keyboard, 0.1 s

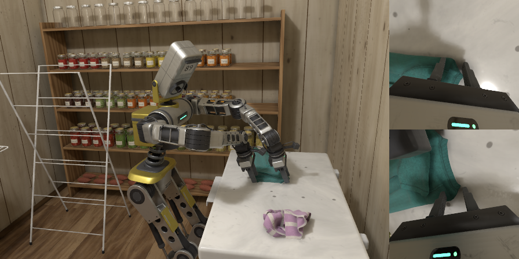R 239 661 1370, 34 93 12, -27 22 -94, 40. L 379 660 1352, 37 92 8, -26 19 -95, 40. Base. Camera 1535, -1 30 95, 100 4 0

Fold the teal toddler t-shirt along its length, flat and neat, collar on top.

R> f1 L> f1
